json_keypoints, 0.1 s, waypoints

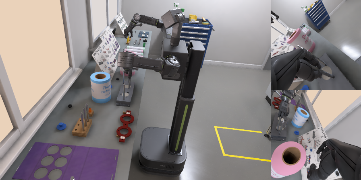R 444 -420 1135, 0 0 -100, 70 71 0, 20, tips 14 16 91, 14 61 91, 5 36 62, -9 33 56, -18 33 50. L 367 -26 942, 0 0 -100, -1 100 0, 5, tips 13 -29 105, 20 -45 105, 6 -47 105, -9 -36 47, -18 -35 43. Base. Camera 191 1368 1735, 7 -83 -55, -99 -12 5
{"right": {"points": [443.7, -419.5, 1255.4, 429.9, -434.1, 1135.4, 458.0, -405.8, 1135.4], "thumb": [13.8, 16.4, 90.5], "index": [13.9, 61.4, 91.3], "middle": [5.4, 36.5, 62.3], "ring": [-8.6, 33.4, 55.6], "little": [-18.2, 32.9, 49.8]}, "left": {"points": [367.0, -26.2, 1061.6, 366.6, -14.0, 941.6, 366.8, -38.7, 941.6], "thumb": [12.9, -28.7, 104.6], "index": [20.0, -45.1, 105.2], "middle": [5.5, -47.1, 104.8], "ring": [-8.6, -36.0, 47.0], "little": [-18.4, -34.6, 43.1]}, "base": [0.0, 0.0, 0.000]}

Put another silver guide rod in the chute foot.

{"right": {"points": [442.7, -419.0, 1255.1, 429.9, -434.4, 1135.1, 458.2, -405.5, 1135.2], "thumb": [13.4, 15.7, 90.4], "index": [13.5, 61.5, 91.0], "middle": [5.4, 36.4, 60.8], "ring": [-8.7, 34.0, 54.8], "little": [-17.8, 32.0, 49.0]}, "left": {"points": [366.7, -26.2, 1059.8, 366.7, -13.4, 939.8, 367.0, -39.2, 939.8], "thumb": [12.9, -27.8, 104.5], "index": [20.2, -45.8, 105.0], "middle": [5.7, -48.1, 104.5], "ring": [-8.7, -36.2, 47.0], "little": [-17.9, -34.8, 43.9]}, "base": [0.4, -0.1, -0.001]}
